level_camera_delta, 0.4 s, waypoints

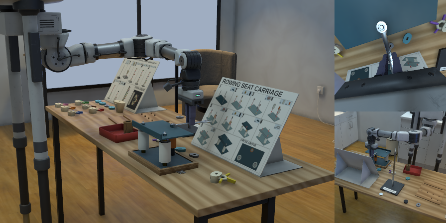R 85 403 1587, 2 100 2, -43 -1 90, 13. Base. Camera 539, 0 23 97, 100 0 0

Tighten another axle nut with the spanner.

R505501486501523500488 B500500500
